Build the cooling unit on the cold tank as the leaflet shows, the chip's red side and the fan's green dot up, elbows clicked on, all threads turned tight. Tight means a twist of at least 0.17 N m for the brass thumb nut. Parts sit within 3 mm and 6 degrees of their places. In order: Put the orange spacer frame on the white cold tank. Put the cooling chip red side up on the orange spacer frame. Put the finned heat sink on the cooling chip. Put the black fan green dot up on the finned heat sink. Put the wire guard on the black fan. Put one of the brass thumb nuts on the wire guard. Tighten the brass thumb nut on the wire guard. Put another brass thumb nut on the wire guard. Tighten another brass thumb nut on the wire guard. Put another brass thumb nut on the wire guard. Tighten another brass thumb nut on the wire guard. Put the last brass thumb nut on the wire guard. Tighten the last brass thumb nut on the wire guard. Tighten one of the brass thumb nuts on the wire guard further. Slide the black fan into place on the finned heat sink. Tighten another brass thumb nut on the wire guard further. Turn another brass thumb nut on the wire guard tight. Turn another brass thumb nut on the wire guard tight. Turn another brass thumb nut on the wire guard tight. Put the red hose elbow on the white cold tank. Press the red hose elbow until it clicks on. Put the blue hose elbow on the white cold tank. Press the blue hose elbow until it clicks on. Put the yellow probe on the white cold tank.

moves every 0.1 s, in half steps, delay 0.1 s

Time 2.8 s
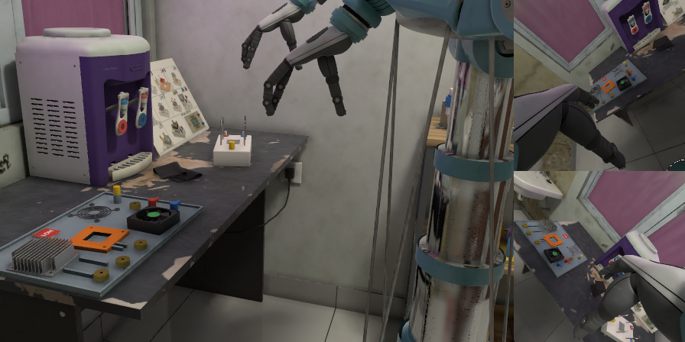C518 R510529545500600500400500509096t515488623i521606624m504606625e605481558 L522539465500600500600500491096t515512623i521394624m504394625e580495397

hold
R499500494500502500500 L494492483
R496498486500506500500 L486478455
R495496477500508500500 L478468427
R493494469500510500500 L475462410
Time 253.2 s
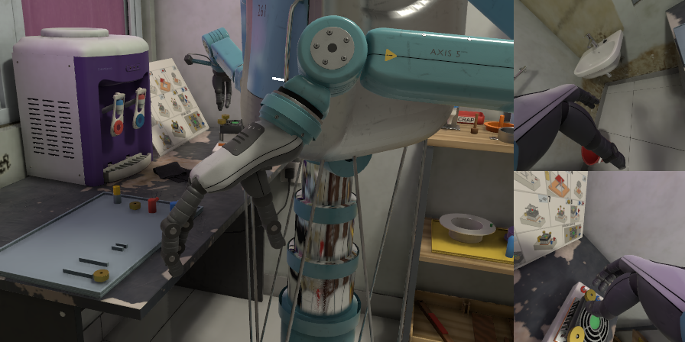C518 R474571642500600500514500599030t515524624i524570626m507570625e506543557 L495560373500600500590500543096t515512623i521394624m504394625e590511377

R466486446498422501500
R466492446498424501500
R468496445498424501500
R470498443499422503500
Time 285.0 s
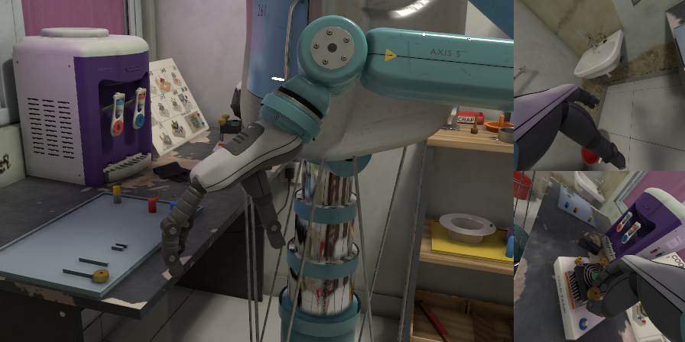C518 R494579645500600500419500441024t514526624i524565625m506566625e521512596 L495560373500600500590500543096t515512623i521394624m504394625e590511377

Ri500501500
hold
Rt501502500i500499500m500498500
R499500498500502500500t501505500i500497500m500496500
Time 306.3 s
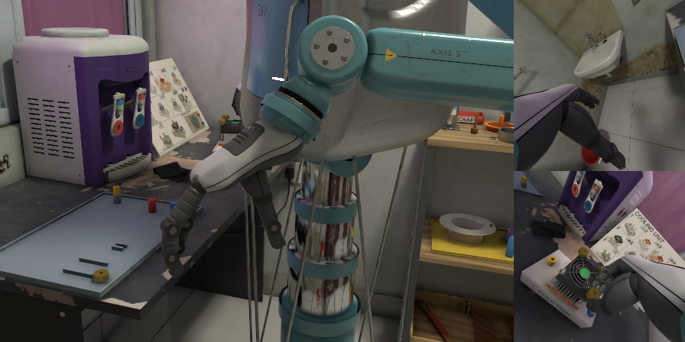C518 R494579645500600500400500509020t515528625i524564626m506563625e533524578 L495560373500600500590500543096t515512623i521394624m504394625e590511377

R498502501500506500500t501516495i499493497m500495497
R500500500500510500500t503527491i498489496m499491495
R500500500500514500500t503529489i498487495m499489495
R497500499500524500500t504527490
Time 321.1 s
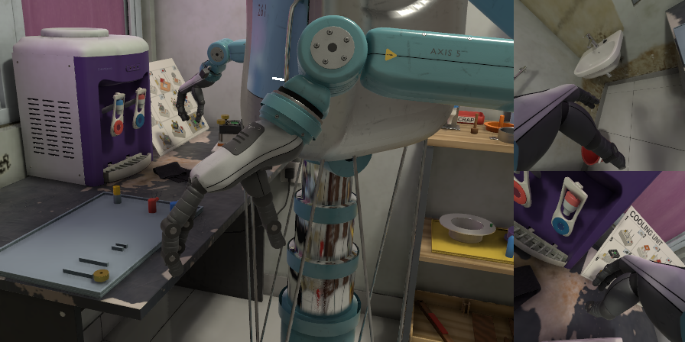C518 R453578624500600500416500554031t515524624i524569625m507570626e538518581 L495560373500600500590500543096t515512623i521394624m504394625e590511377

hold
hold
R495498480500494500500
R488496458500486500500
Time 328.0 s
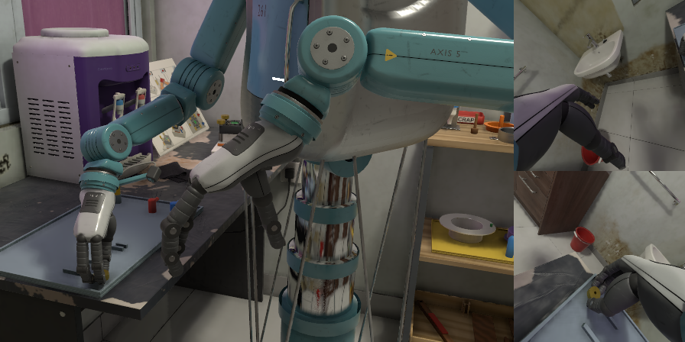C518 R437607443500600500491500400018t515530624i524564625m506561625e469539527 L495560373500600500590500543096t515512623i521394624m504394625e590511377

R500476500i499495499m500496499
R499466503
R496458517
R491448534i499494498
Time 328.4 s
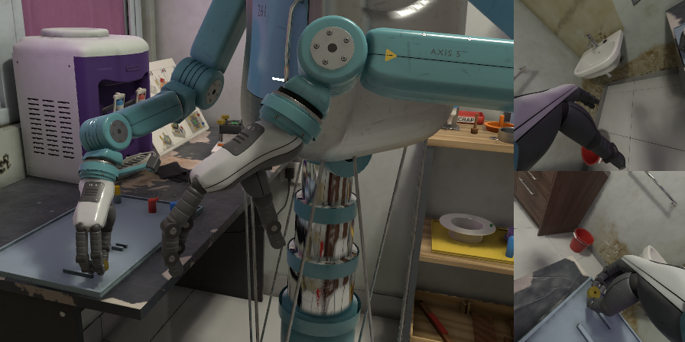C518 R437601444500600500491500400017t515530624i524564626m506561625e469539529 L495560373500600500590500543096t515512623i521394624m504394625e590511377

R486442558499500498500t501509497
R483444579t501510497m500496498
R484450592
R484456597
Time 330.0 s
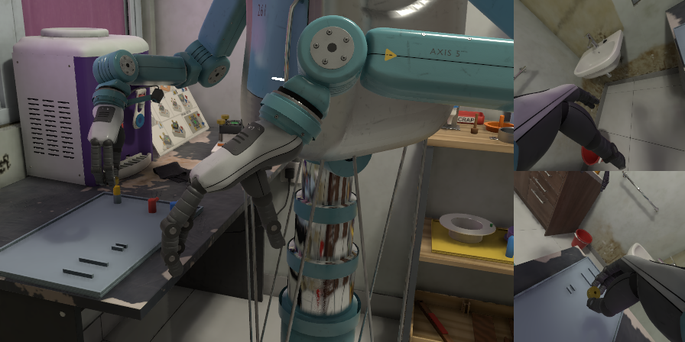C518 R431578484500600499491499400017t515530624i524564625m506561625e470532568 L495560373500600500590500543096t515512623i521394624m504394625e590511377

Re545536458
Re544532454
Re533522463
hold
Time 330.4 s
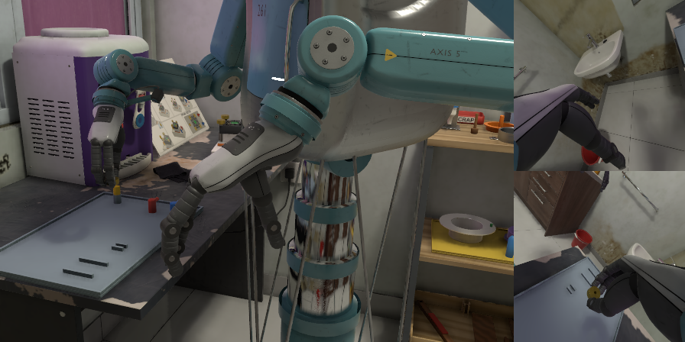C518 R432579484500600499491499400017t515530624i524564625m506561625e479539560 L495560373500600500590500543096t515512623i521394624m504394625e590511377

hold
hold
B495501500
B484503500
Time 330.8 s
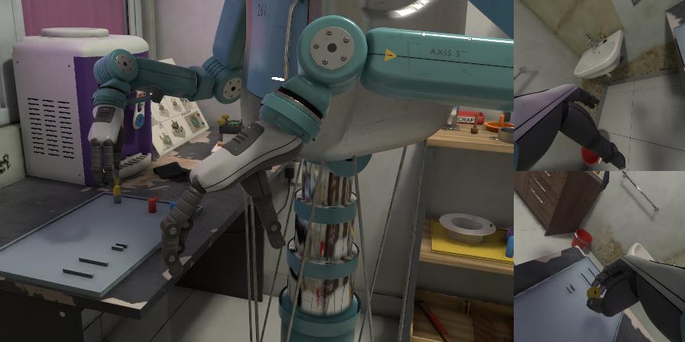C518 R432579484500600500491500400017t515530624i524564625m506561625e481541558 L495560373500600500590500543096t515512623i521394624m504394625e590511377

B471506500
B459509501
B449511501
B443512501
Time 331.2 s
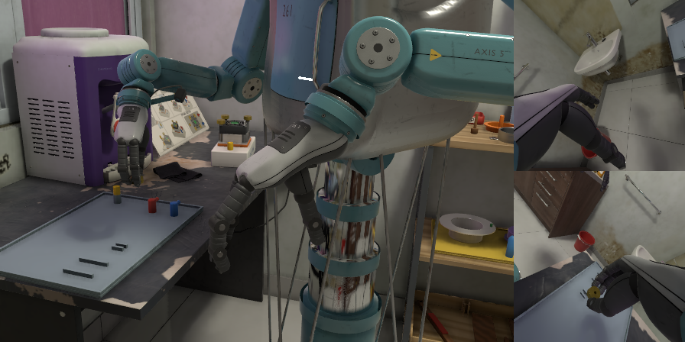C518 R446579487500600500491500400017t515530624i524564625m506561625e492540560 L509560377500600500590500544096t515512623i521394624m504394625e601511380

B442512501
B445512501
B450511500
B459509500
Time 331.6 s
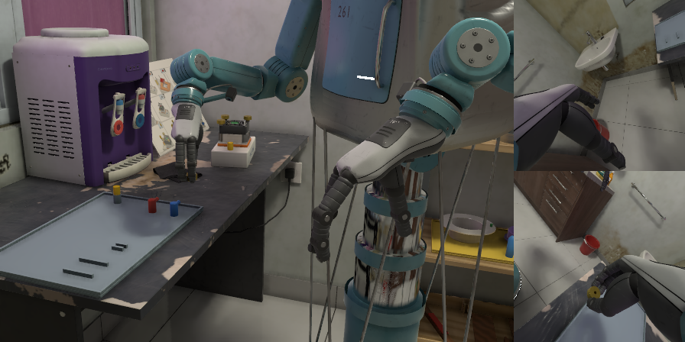C518 R471579493500600500491500400017t515530624i524564625m506561625e517540566 L535560383500600500590500544096t515512623i521394624m504394625e627511386

B470506500
B484503500
hold
hold
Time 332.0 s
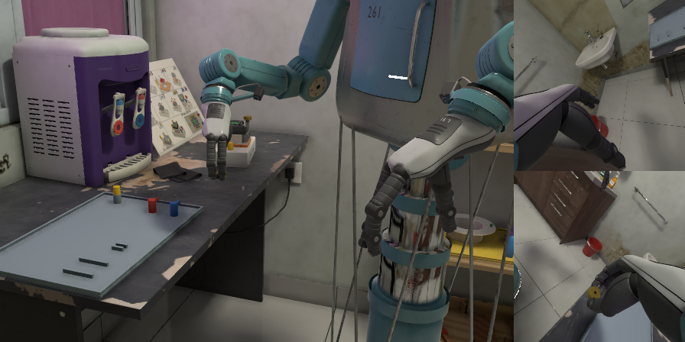C518 R483578496500600500491500400017t515530624i524564625m506561625e531540570 L546560386500600500590500544096t515512623i521394624m504394625e641511390

hold
hold
hold
hold
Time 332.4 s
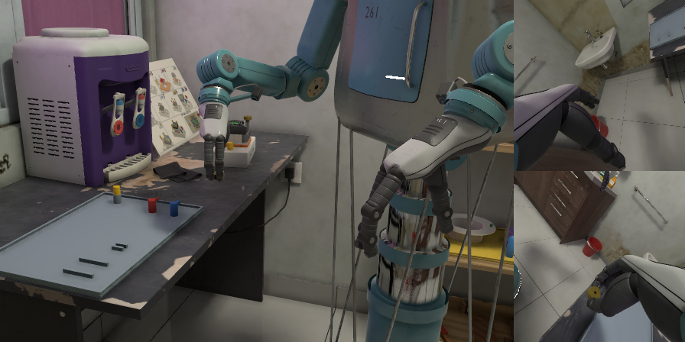C518 R482579496500600500491500400017t515530624i524564625m506561625e531540570 L545560386500600500590500544096t515512623i521394624m504394625e640511390

hold
R499490524
R498482553
R496480578500502500500
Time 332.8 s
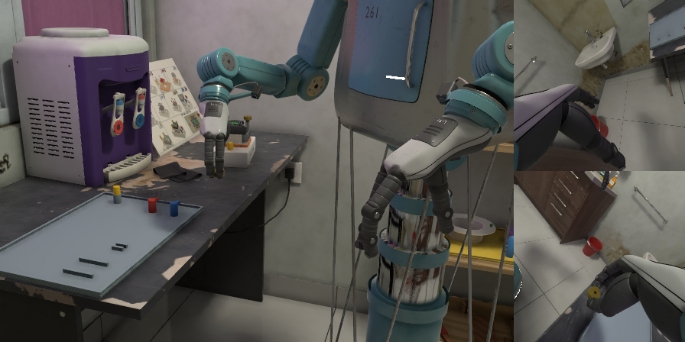C518 R482577500500600500491500400017t515530624i524564625m506561625e531540571 L545560385500600500590500544096t515512623i521394624m504394625e640511390

R497482594500506500500
R498484603500506500500e533472572
R501488608500506500500e537470567
R502490609502506499500t500510497i499493498m500497499e540466565
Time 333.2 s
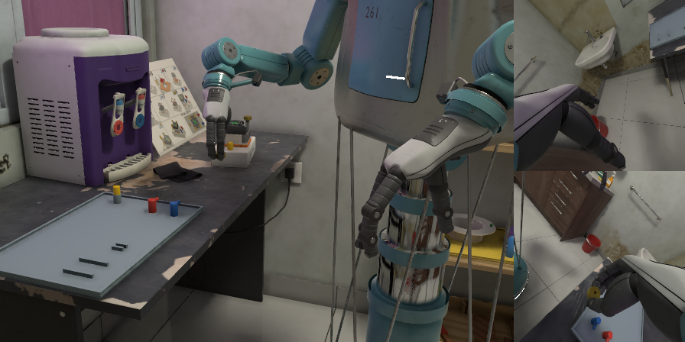C518 R481574520500600499488499401017t515530624i524564625m506561625e536535586 L546560385500600500590500544096t515512623i521394624m504394625e641511390

R502488609502506499500
R503488608500508500500
R505492607500508500500
R506492609502506499500
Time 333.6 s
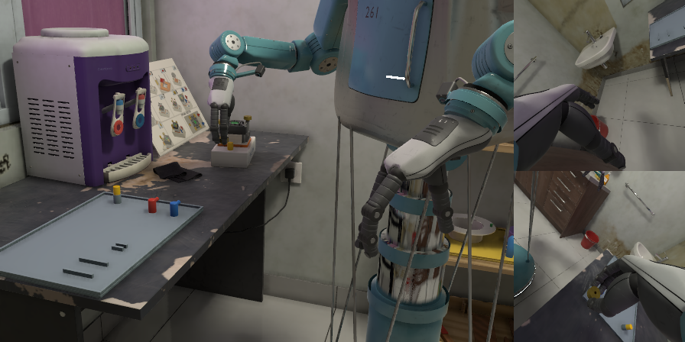C518 R482571543500600499482499402017t515530624i524564625m506561625e545527599 L546560385500600500590500544096t515512623i521394624m504394625e641511390

R506492609502506499500e538472528
R509494610502506499500e539478521
R511494609502508499500
R511494609502508499500
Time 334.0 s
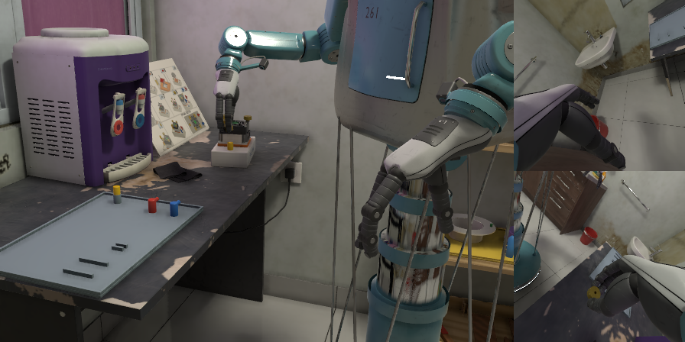C518 R483570567500600500478500402017t514530624i524564625m506561625e553521606 L545560385500600500590500544096t515512623i521394624m504394625e641511390

R512496608500506500500
R514498606500506500500
R515498608502506499500
R515500608502506499500
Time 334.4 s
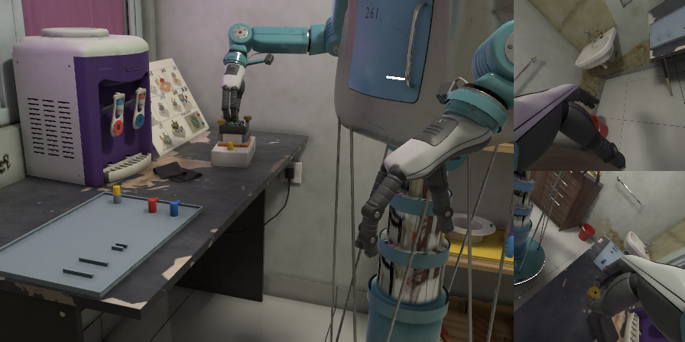C518 R486569590500600499473499404017t514530624i524564625m506561625e559516609 L546560386500600500590500544096t515512623i521394624m504394625e641511390

R516502605502506499500
R518506597502506499500
R517508588502506499500
R516512575502506499500
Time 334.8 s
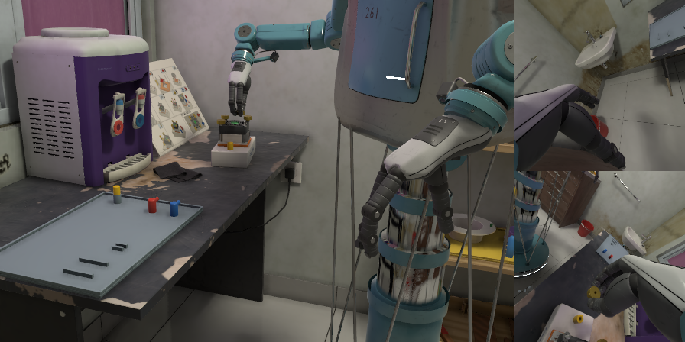C518 R490569612500600499469499405017t514530624i524564625m506561625e558512612 L546560386500600500590500544096t515512623i521394624m504394625e641511390

R513516563503504501500
R508522544
R506524529502502499500
R504516514t502509498
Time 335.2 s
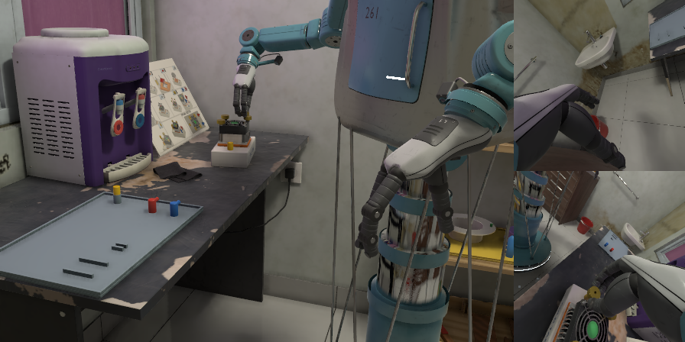C518 R492573624500600500466500406017t514530624i524564625m506561625e555511613 L546560386500600500590500544096t515512623i521394624m504394625e640511390

R500506504
hold
hold
hold
R500500500500478500500
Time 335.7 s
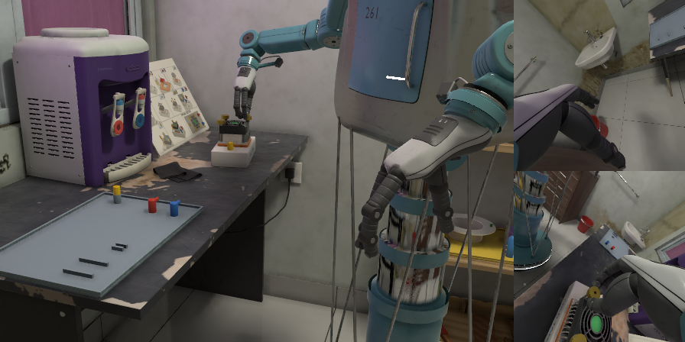C518 R492575626500600500466500406017t515530624i524564625m506561625e554511613 L546560385500600500590500544096t515512623i521394624m504394625e640511390

R500500500500454500500
R497500499500434500500
R499500498500422500500
R500498500500416500500
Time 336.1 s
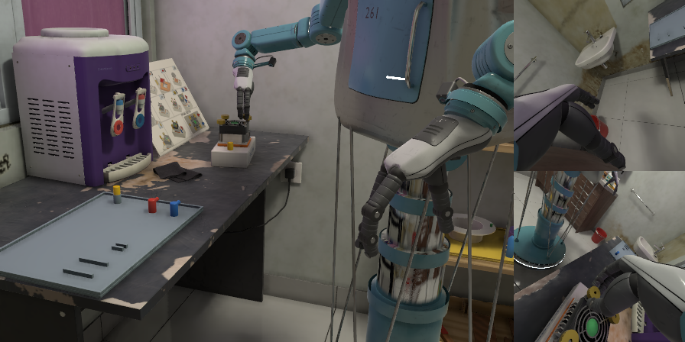C518 R492575625500600500495500400017t515530624i524564625m506561625e546509614 L545560386500600500590500544096t515512623i521394624m504394625e640511390

R500498500500414500500
R497498499500414500500e447468505
R497498499500418500500e455462507
R500498500500430500500
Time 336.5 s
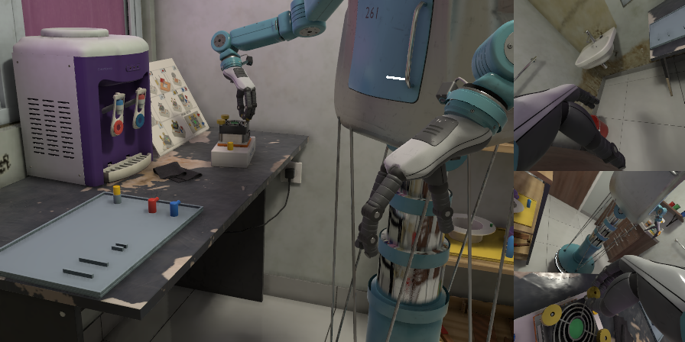C518 R492575625500600500555500416017t515530624i524564625m506561625e534503615 L546560386500600500590500544096t515512623i521394624m504394625e640511390

R502500499500446500500
R500500500500468500500
hold
R500500500
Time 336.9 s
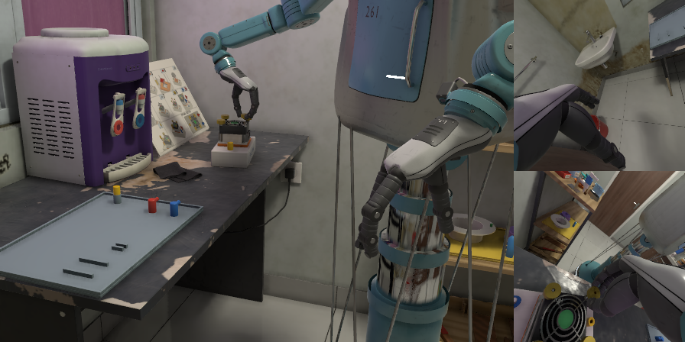C518 R492575625500600500584500445017t515530624i524564625m506561625e529499616 L546560385500600500590500544096t515512623i521394624m504394625e640511390

hold
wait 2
R498502497
R497502495
hold
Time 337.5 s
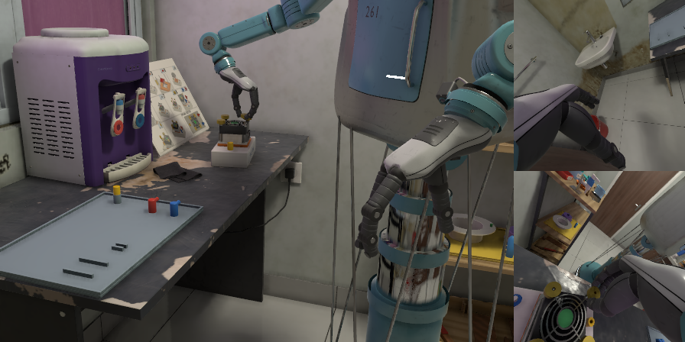C518 R492575625500600500584500445017t515530624i524564625m506561625e529499616 L546560386500600500590500544096t515512623i521394624m504394625e640511390

R499500498
hold
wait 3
R500502500
R500506500
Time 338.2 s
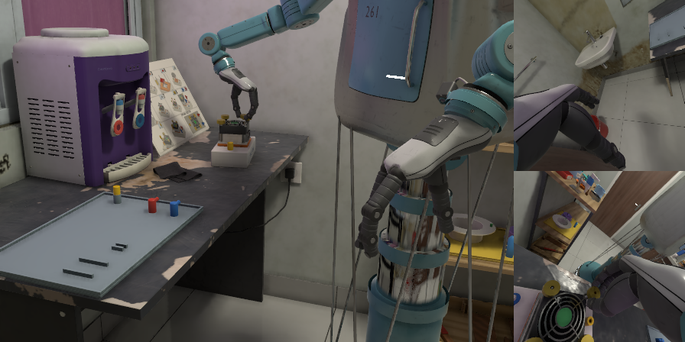C518 R491575624500600500584500445017t515530624i524564625m506561625e529499616 L546560385500600500590500544096t515512623i521394624m504394625e640511390

R500508500
R500510500
R500510500
R500510500
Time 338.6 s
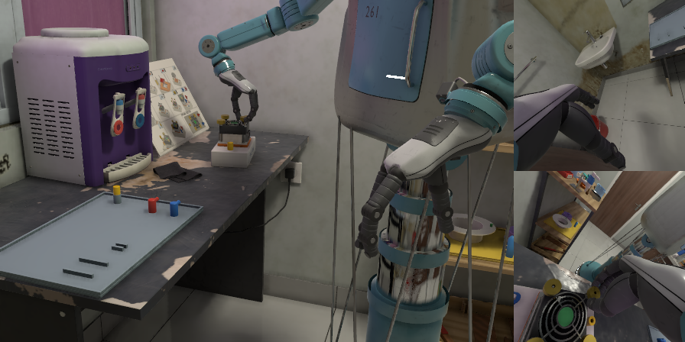C518 R492577624500600500584500445017t515530624i524564625m506561625e529500615 L546560385500600500590500544096t515512623i521394624m504394625e640511390

R500510500
R500508500
R500506500
hold
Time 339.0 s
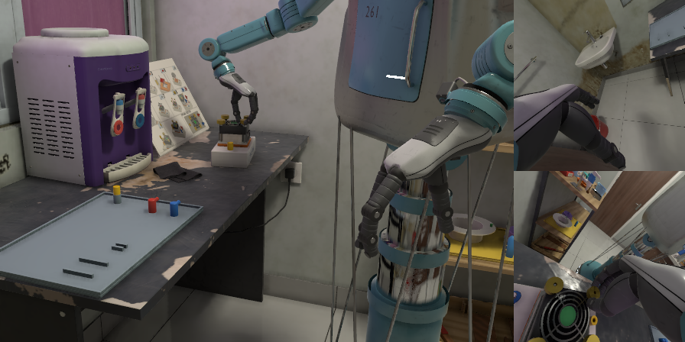C518 R492579624500600500584500445017t515530624i524564625m506561625e528501614 L546560386500600500590500544096t515512623i521394624m504394625e640511390

hold
R498502501500514500500
R498502501500530500500
R498502501500552500500
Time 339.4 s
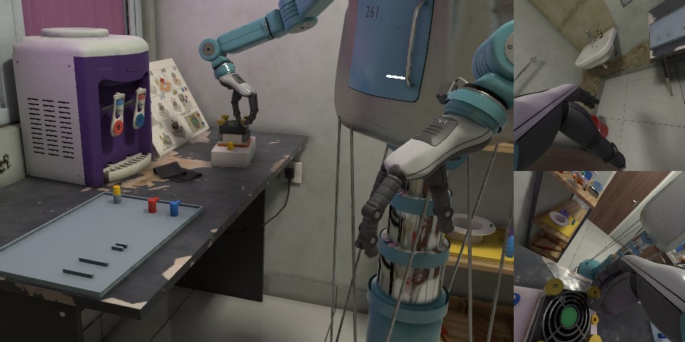C518 R491579625500600500580500440017t515530624i524564625m506561625e528502614 L546560385500600500590500544096t515512623i521394624m504394625e640511390

R498502501500572500500
R498502501500590500500
R500502500500604500500
R500502500500610500500e584516507
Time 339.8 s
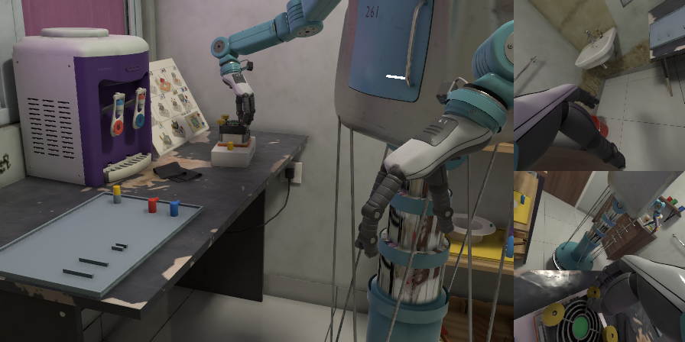C518 R491579625500600500535500406017t515530624i524563625m506561625e533504614 L546560385500600500590500544096t515512623i521394624m504394625e640511390

R500502500500612500500
R500502500500612500500
R500502500501610502500
R502502499501610502500
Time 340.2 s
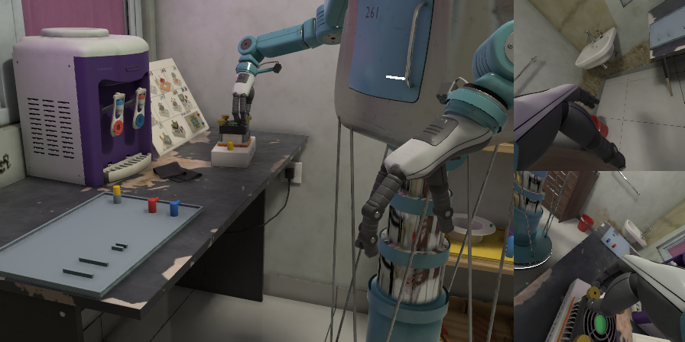C518 R491579625501600500456501410017t515529624i524562625m506560625e552509614 L546560386500600500590500544096t515512623i521394624m504394625e640511390

R502502499499612503500e603518465
R502502499499608503500
R502502499500602500500e572522453
R501502497500600500500
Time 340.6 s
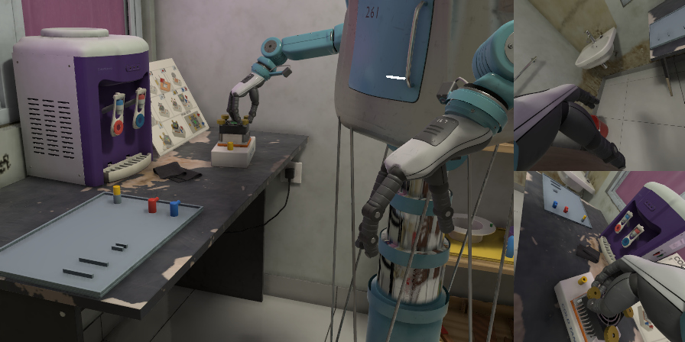C518 R492579626501600500405501469017t514529624i524562625m506560625e573512608 L546560385500600500590500544096t515512623i521394624m504394625e641511390

R500502496499602503500e537556427
R500502496499604503500
R498502497501608502500e482598387
R498502497503610501500t504511497
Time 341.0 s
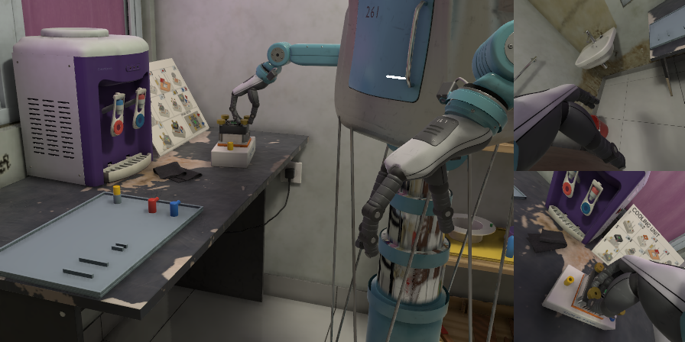C518 R492579625500600499409501542017t513529624i524562625m506561625e581523593 L546560386500600500590500544096t515512623i521394624m504394625e640511390

R498502497502612499500
R498502497500612500500
R498500497500612500500
R498500497502612499500
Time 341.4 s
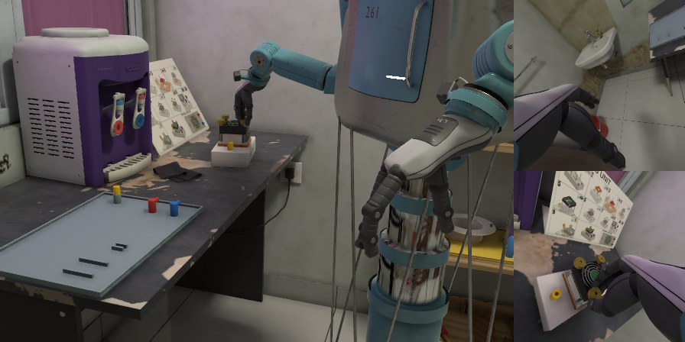C518 R492579625499600499468500595017t514530624i524562625m506561625e567541570 L546560385500600500590500544096t515512623i521394624m504394625e640511390

R498502497501612497500e376514455
R498500497501612497500
R496500498502612499500
R495500496502600499500
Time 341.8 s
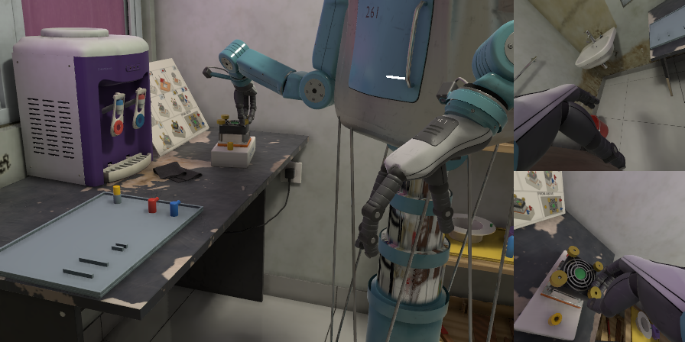C518 R492579625499600500548501588017t515530624i524563625m506562625e541545560 L546560385500600500590500544096t515512623i521394624m504394625e640511390

R495500496499582498500
R496500498499554498500
hold
hold
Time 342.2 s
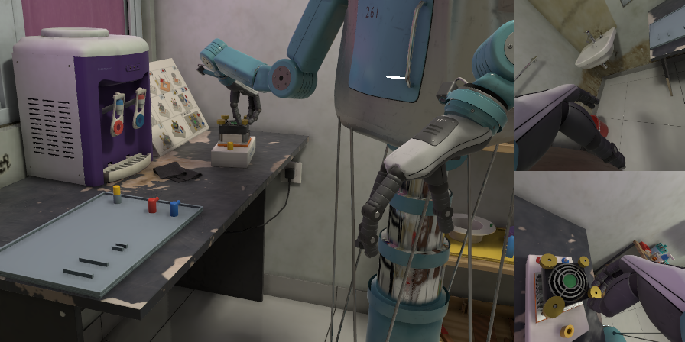C518 R492579625500600500585500553017t515531624i524563625m506562625e522540560 L546560386500600500590500544096t515512623i521394624m504394625e640511390

R499500498500500500500t503509498
R498500501500498500500t501504499i499497499m500498499
R498500501500494500500t499500500i499500500m500501500
R498500501500486500500t500499500i500501500
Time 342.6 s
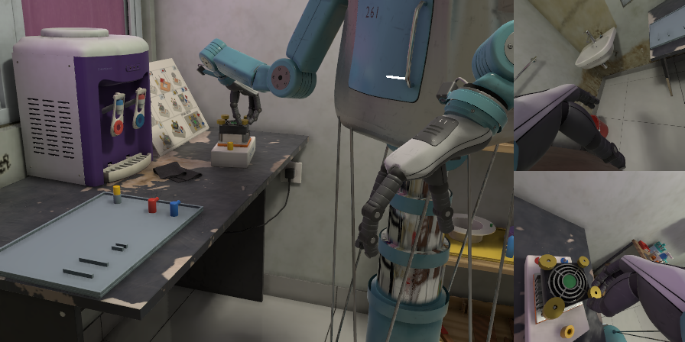C518 R492579625500600500584500554018t515530624i524564625m506562625e522540560 L546560385500600500590500544096t515512623i521394624m504394625e641511390

R500500500500474500500t500498500i500502500m500502500
R500500500500448500500t500498500i500502500m500502500
R500500500500424500500t500498500i500502500m500502500
R500500500498406501500t500499500
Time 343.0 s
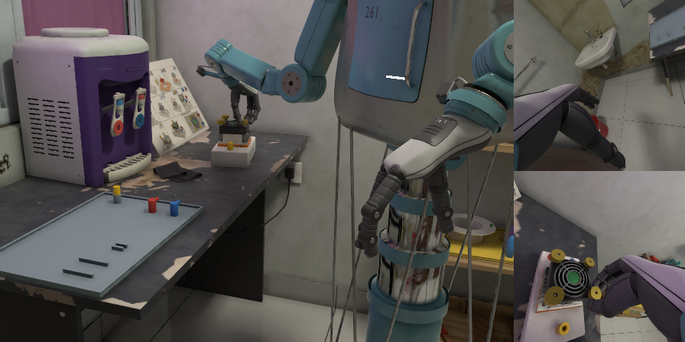C518 R492579625500600500565500576023t515528624i524566625m506565626e528542558 L545560385500600500590500544096t515512623i521394624m504394625e640511390

R500502500498394501500m500501500
R501502502501390502500m500502500e625504526
R500500500501390502500
R500500500498388501500
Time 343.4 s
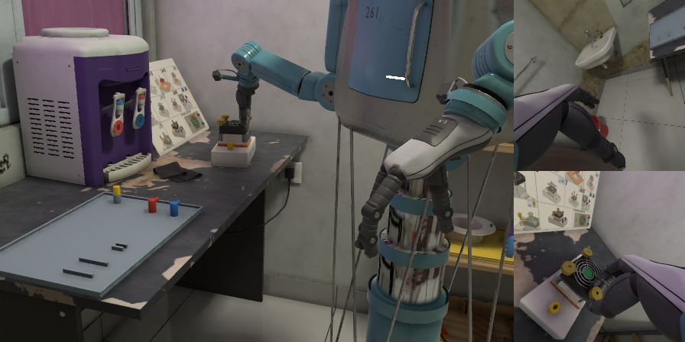C518 R492580625500600500494500600025t515527624i524567625m506567626e551545560 L545560385500600500590500544096t515512623i521394624m504394625e640511390

R500500500498388501500t500499500e613454583
R501500502498388501500
R501500502498390501500
R501500502498392501500
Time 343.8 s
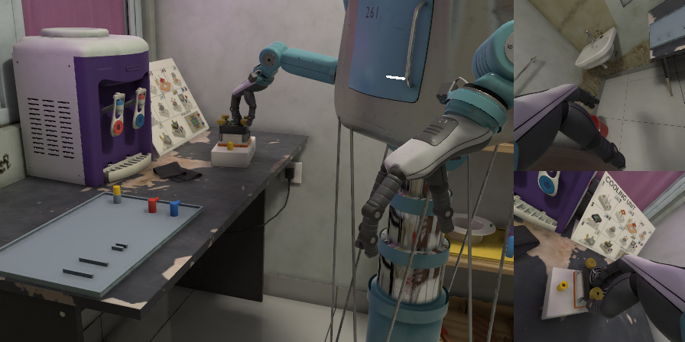C518 R492580624501600500422501563026t515527624i524567625m506568626e575536577 L546560385500600500590500544096t515512623i521394624m504394625e640511390

R499500503498394501500e523400617
R500500504498396501500e489414601
R498500504498398501500
R498498504498396501500
